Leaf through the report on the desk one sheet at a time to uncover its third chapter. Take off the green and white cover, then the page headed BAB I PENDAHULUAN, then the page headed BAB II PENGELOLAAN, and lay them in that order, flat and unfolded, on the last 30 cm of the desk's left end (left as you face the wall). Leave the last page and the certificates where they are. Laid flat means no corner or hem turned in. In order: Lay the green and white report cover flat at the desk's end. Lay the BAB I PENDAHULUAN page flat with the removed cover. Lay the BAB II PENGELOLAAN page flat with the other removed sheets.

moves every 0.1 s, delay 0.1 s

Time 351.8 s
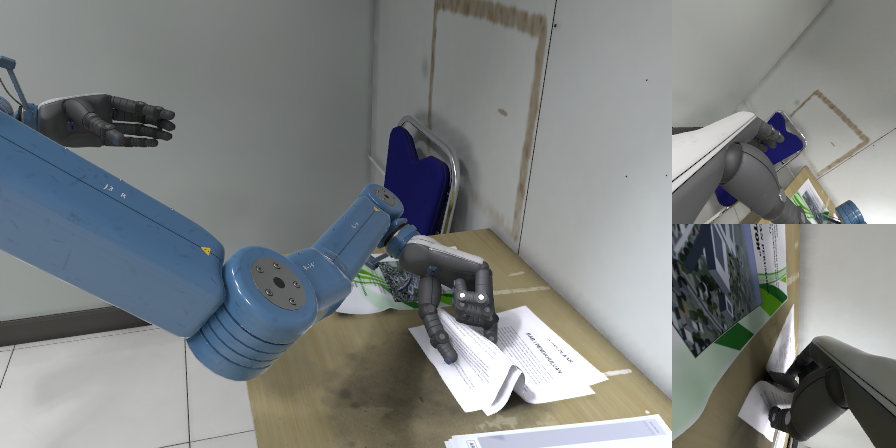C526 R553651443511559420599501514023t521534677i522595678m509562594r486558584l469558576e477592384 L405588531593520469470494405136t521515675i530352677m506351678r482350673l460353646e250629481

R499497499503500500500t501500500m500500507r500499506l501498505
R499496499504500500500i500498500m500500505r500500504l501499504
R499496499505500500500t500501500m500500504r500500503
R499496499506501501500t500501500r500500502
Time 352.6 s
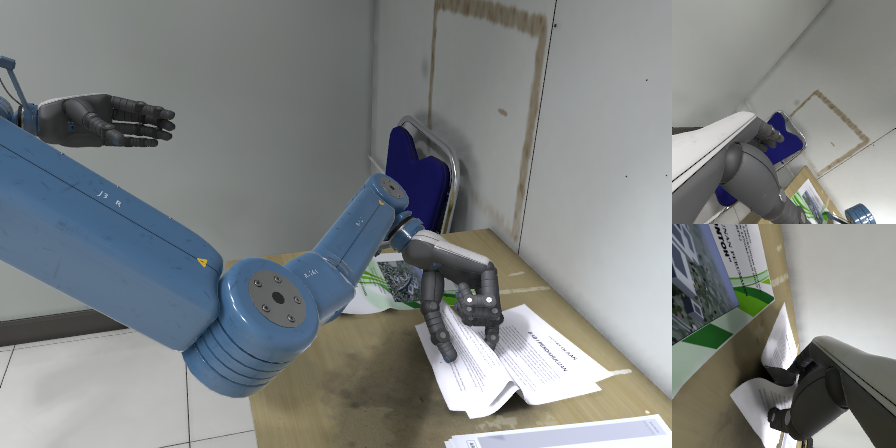C526 R553649443510569429599501514023t521534677i522594678m509561603r486557592l470556583e477592378 L405588531593520469470494405136t521515675i530352677m506351678r482350673l460353646e250629481

Ri500498500
R499498500501500500500
R499494499503500500500t500501500
R499490499505500501500t500502500
R499486498507500501500
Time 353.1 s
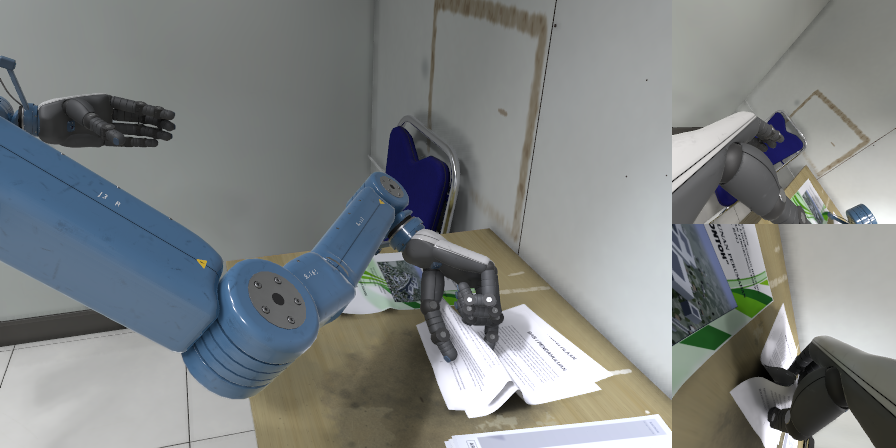C526 R553648443510571431599500514022t521534677i522594678m509561603r486557592l470556583e477592376 L405588531593520469470494405136t521515675i530352677m506351678r482350673l460353646e250629481

R499483498507500501500i500498500
R499483499506500501500e505493492
R499486499505500501500t500501500
R500488499t500502500i500498500
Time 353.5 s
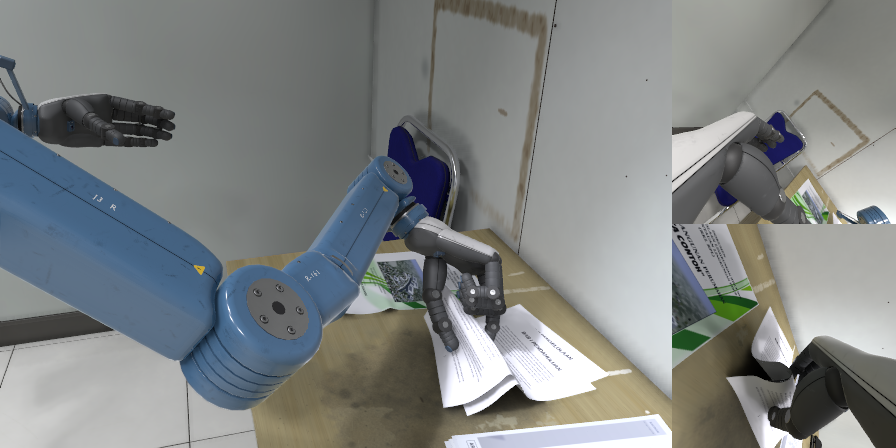C526 R553642443509578438599500515020t522536677i522592678m509561603r486557592l470556583e479589370 L405588531593520469470494405136t521515675i530352677m506351678r482350673l460353646e250629481

R499491500
R499492500i500498500
R499494499t500502499i500497499
R499496499
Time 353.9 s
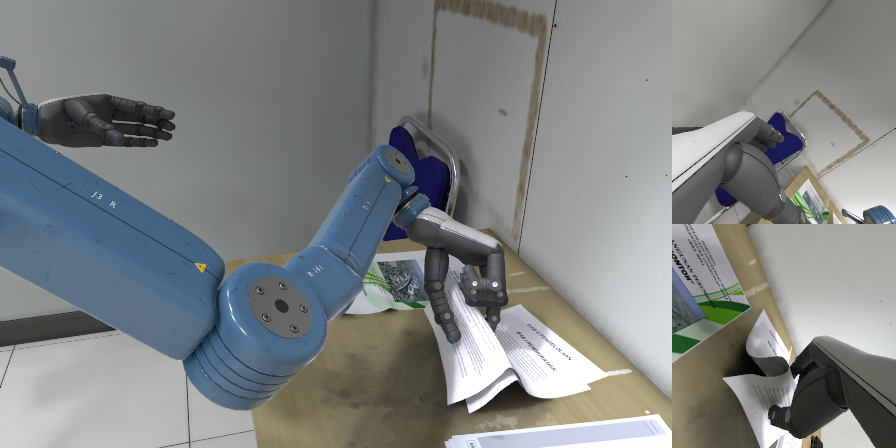C526 R553640443509579439599501515018t522537677i522591679m509561603r486557592l470556583e480588370 L405588531593520469470494405136t521515675i530352677m506351678r482350673l460353646e250629481

Rt500502500
hold
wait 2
R499497500
R499496500t499500500i499501500m500500501r500500501l501500501
